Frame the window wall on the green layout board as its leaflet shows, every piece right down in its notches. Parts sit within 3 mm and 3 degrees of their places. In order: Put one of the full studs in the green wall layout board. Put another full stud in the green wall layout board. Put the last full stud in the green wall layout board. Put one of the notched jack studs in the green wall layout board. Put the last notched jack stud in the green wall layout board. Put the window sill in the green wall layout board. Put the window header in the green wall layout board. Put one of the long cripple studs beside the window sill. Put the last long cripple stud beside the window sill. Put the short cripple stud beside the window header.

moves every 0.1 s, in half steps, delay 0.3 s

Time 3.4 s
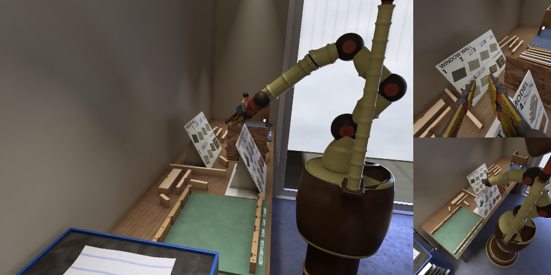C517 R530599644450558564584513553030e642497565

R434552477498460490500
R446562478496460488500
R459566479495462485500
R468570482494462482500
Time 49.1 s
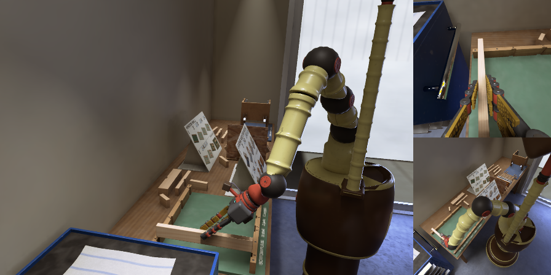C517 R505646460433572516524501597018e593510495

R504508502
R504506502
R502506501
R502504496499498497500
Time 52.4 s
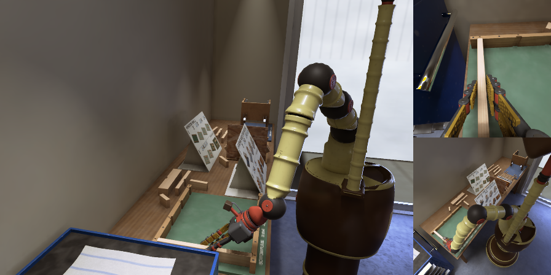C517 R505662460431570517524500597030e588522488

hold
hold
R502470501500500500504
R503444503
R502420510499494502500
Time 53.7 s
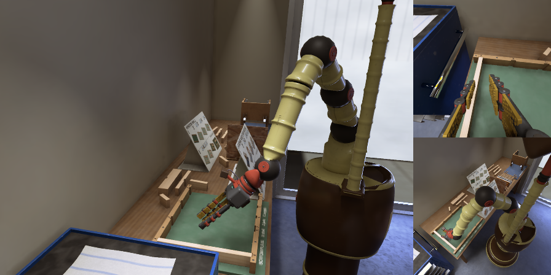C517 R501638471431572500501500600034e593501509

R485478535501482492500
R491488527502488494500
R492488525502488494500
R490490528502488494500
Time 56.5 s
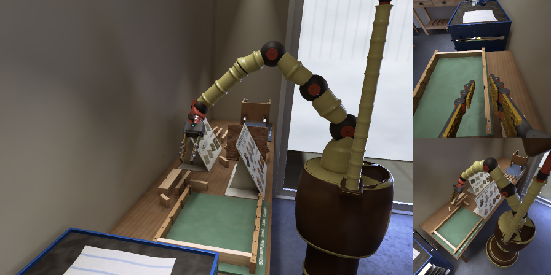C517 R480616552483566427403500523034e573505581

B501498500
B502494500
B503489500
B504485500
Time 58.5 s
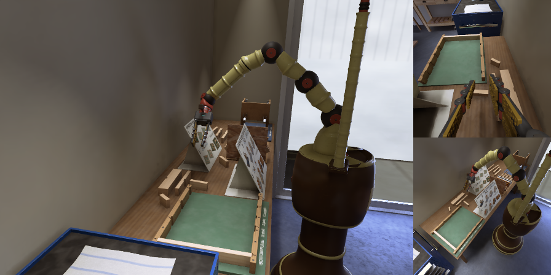C517 R491616610483566427403500523034e584505639

B523427500
B523426499
B523425499
B523424499
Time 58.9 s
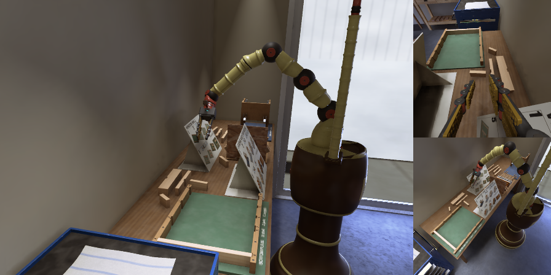C517 R496616639482566427403500524034e590505668

B524423500
B524422500
B524422499
B523422499
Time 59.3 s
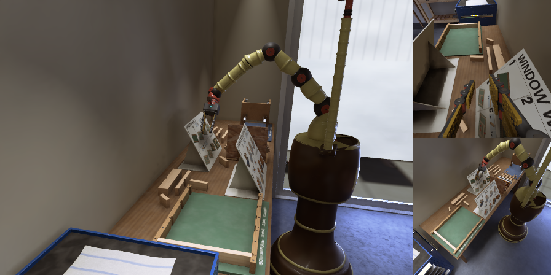C517 R502616670482566427403500524034e595505699

B523423499
B523424500
B523425499
B523425499
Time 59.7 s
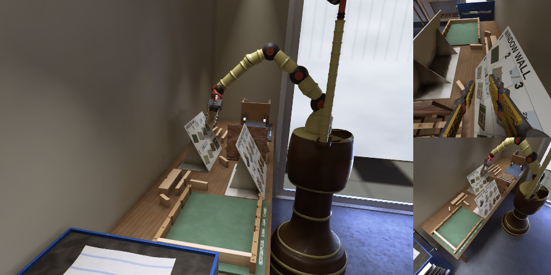C517 R508616703482566427403500524034e602505732

B523427499
B522429500
B521431500
B520433500
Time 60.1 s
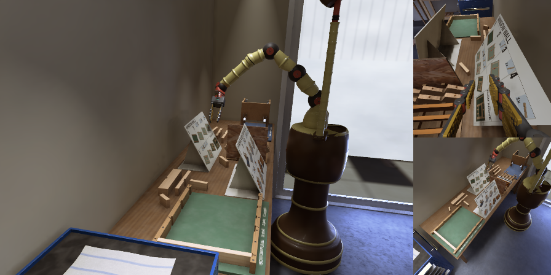C517 R515616738482566427403500524034e609505771

B520435499
B519438499
B518441499
B517444500
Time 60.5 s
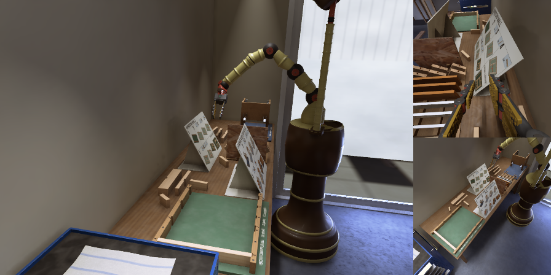C517 R521616767482566427403500524034e615505799

B516447500
B515451500
B514455499
B513458500
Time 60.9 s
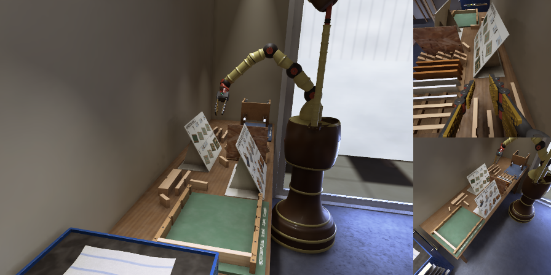C517 R525616789482566427403500524034e618505817

B512462500
B510467500
B509471499
B507475500
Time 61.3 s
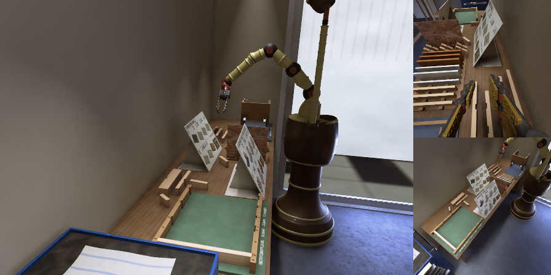C517 R529616809482566427403500524034e622505837

B506479500
B505484500
B504489500
B502493500
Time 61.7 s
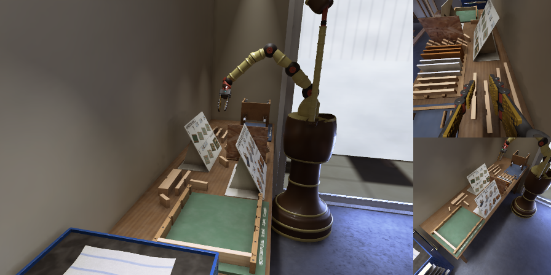C517 R531616822482566427403500524034e625505852

hold
hold
hold
hold
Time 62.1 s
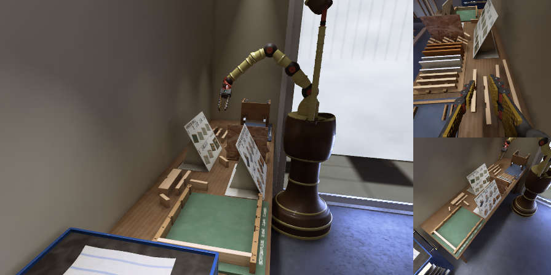C517 R532616827482566427403500524034e626505855

hold
R475512509
R443530517
R417548522500498500500
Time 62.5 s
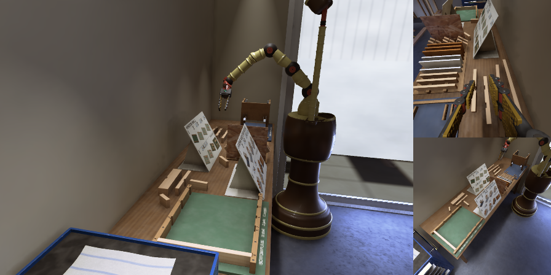C517 R532616827482566427403500524034e626505855

R408552524
R408556522
R413558522
R421560519
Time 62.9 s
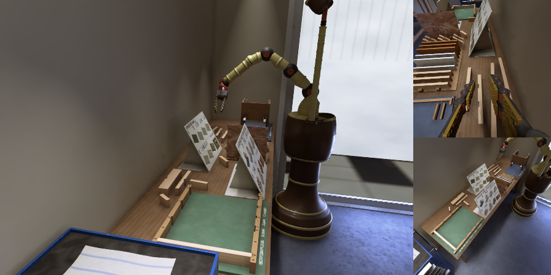C517 R522621829483566427403501524034e618515857

R430560518498500504500
R450550511
R468534508
R488512504
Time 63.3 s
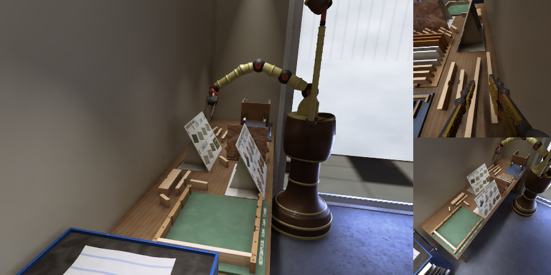C517 R502635834484566427403501522034e603544861

hold
hold
hold
hold
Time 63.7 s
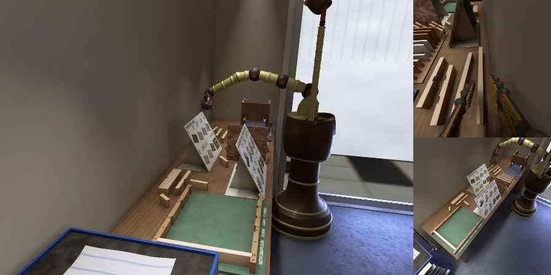C517 R495642835484565426402500522034e600552862

R497504477
R495508450
R493516430500502500500
R493518428
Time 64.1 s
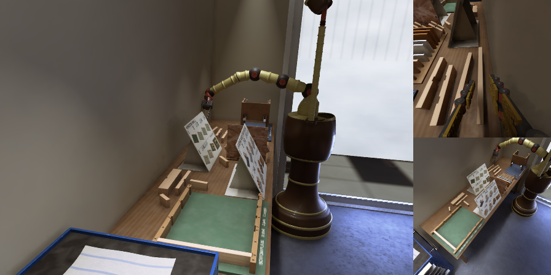C517 R495642835483565426403500523034e600552861

R493522434
R493526443502502501500
R497532455
R499538465
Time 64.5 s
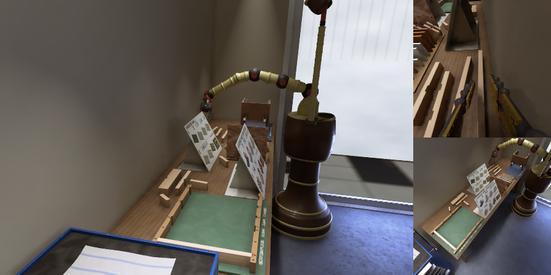C517 R493646823483565426403500523034e599553855

R503542482
R502542494
R504538502
R504534500
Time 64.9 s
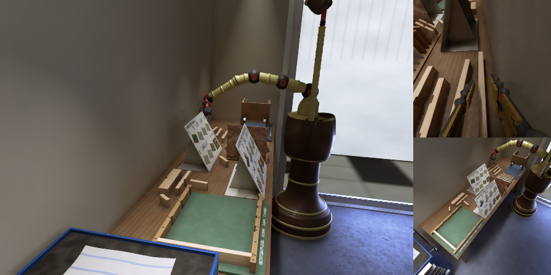C517 R492653813482566427403500524034e597556850

R503522499
R504514500
R504504502
R504498502
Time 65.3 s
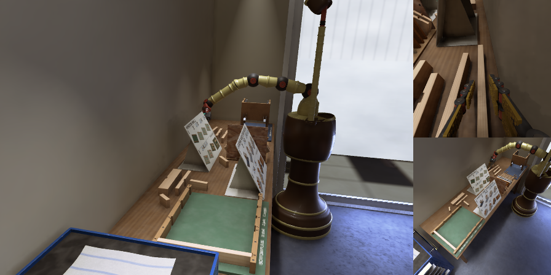C517 R492662812482566427403500524034e595563850

hold
R504496500500500500474
hold
hold
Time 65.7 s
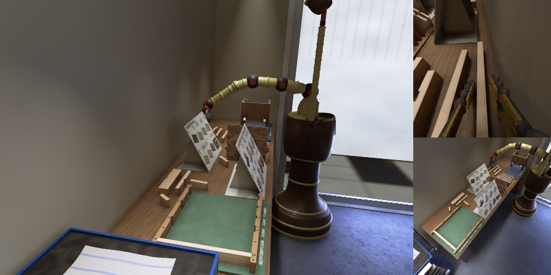C517 R492664812482566427403500524034e595565850

hold
hold
hold
hold
hold
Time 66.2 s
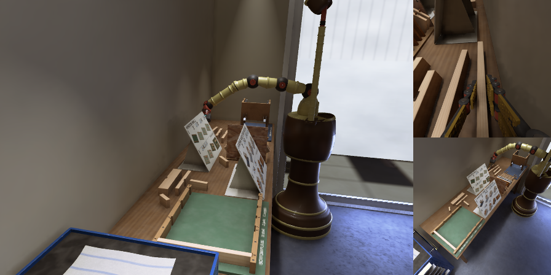C517 R492665812482566427403500524019e595565850

hold
hold
hold
hold
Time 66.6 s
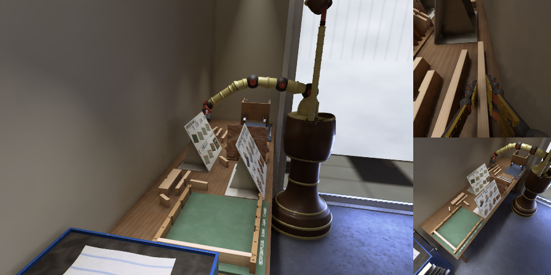C517 R492665812482566427403500524018e595565850

R504494500
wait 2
R506468500
R506442500
R504416502499504502500
R508412501500508500500
R513400501500518500500
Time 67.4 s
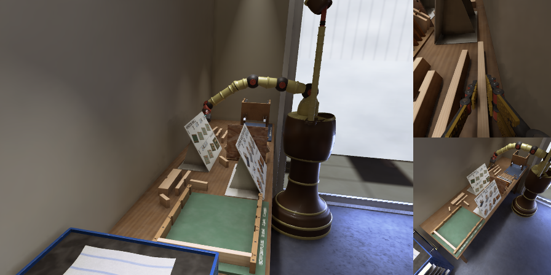C517 R492664812482566427403501524018e595564850

R520392500500528500500
R527386492500536500500
R534390482500536500500
R535396467500536500500
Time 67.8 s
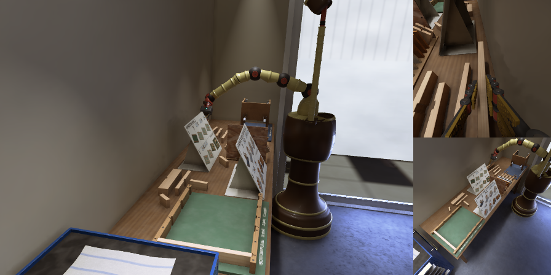C517 R493647812477566428405500531018e600546849

R537404457501536498500
R539412447501536498500
R541416439500536500500
R540422430500536500500
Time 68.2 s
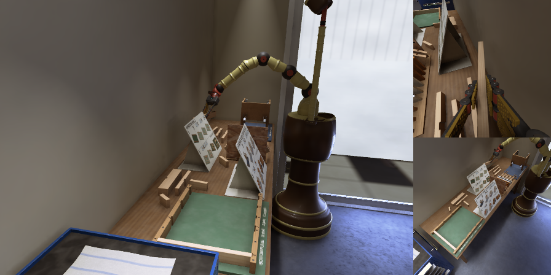C517 R499625809458565437416499555018e613518843

R540428426500536500500
R540432421501536498500
R538438419500536500500
R536440413500536500500
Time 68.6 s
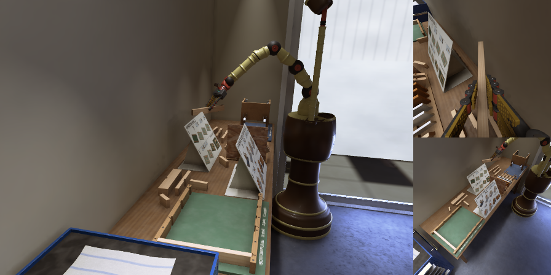C517 R507607795442566452436500577018e633496829

R536446413500536500500
R529452421499532502500
R524462432499528502500
R522468438499526502500
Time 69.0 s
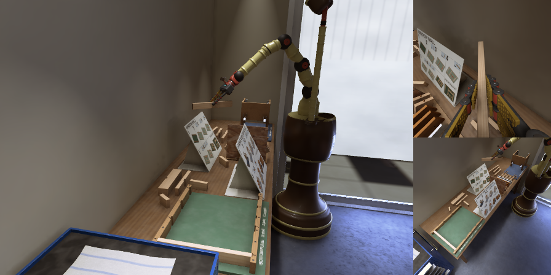C517 R514597781433566467455500590018e644488820

R522464427500530500500
R526462411500534500500
R526462401500536500500
R521466398500536500500
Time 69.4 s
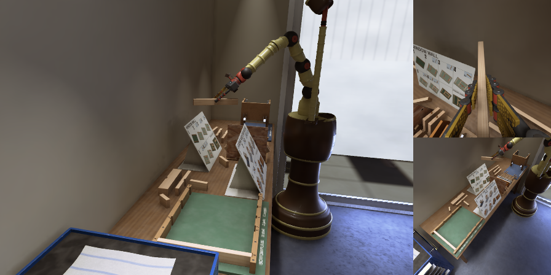C517 R519589766427565482476500597018e651484811

R506482407500534500500
R491496423500532500500
R482514456498524499500
R483518484498516499500
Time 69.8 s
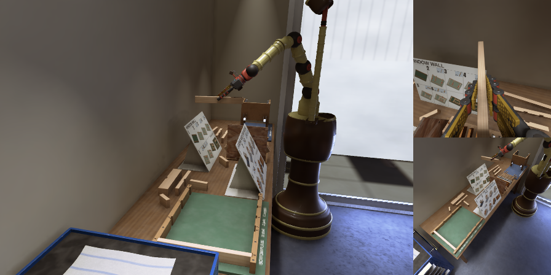C517 R524582744426567503504500600018e652489794

R490510502499508502500
hold
hold
hold
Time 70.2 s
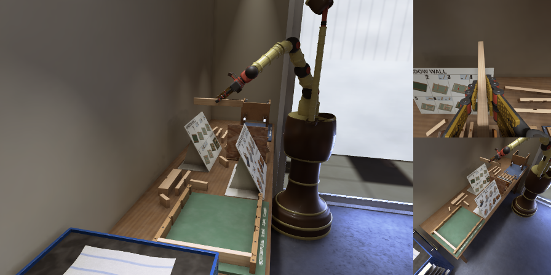C517 R521586736428568514519500598018e647495787

hold
hold
hold
R503496503
